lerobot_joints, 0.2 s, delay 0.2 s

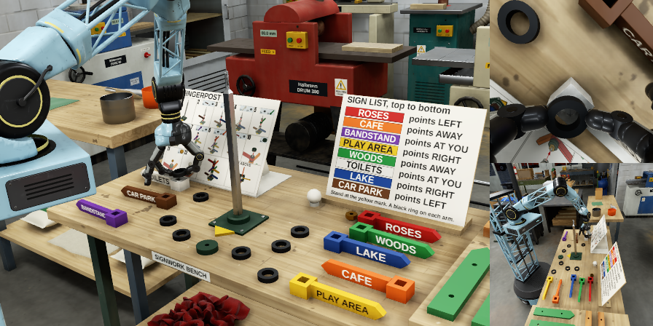R joints -20 64 31 93 -49 39 -74, 587 466 51, 0 -2 -100, -88 48 -1, 38, tips 0 -36 159, 30 95 176, 0 25 160, -30 107 171. Torso joints 586. Base. Camera -79 -1100 711, 47 81 -36, 85 -53 -7
{"j1.pos": -20.3, "j2.pos": 63.5, "j3.pos": 30.7, "j4.pos": 92.9, "j5.pos": -48.5, "j6.pos": 38.5, "j7.pos": -74.2, "grip.pos": 25, "thumb_x.pos": 0.0, "thumb_y.pos": -36.4, "thumb_z.pos": 158.9, "index_x.pos": 30.3, "index_y.pos": 94.6, "index_z.pos": 176.0, "middle_x.pos": 0.0, "middle_y.pos": 25.4, "middle_z.pos": 160.1, "ring_x.pos": -30.3, "ring_y.pos": 107.4, "ring_z.pos": 170.7, "t1.pos": 585.8, "forward.pos": 0.0, "left.pos": 0.0, "turn_left.pos": 0.0}

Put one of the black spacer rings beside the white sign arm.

{"j1.pos": -20.5, "j2.pos": 64.0, "j3.pos": 30.5, "j4.pos": 92.8, "j5.pos": -49.2, "j6.pos": 37.8, "j7.pos": -74.8, "grip.pos": 15, "thumb_x.pos": 0.0, "thumb_y.pos": -27.0, "thumb_z.pos": 156.0, "index_x.pos": 30.3, "index_y.pos": 94.4, "index_z.pos": 176.1, "middle_x.pos": 0.0, "middle_y.pos": 7.7, "middle_z.pos": 152.3, "ring_x.pos": -30.3, "ring_y.pos": 107.7, "ring_z.pos": 170.7, "t1.pos": 585.8, "forward.pos": 0.0, "left.pos": 0.0, "turn_left.pos": 0.0}
